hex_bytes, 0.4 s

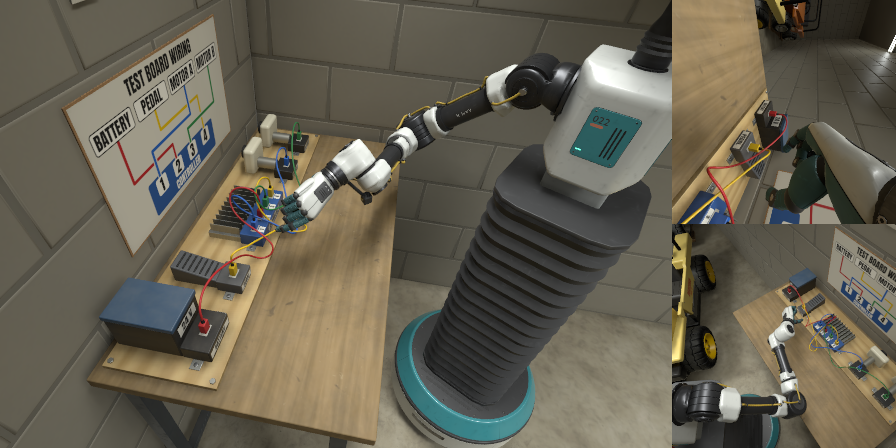R -89 608 662, -79 61 9, -17 -7 -98, 37, tips 15 11 124, 15 83 125, 6 44 74, -10 40 66, -21 39 59. Base. Camera 782, 4 68 73, 100 -6 0

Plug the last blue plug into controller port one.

done
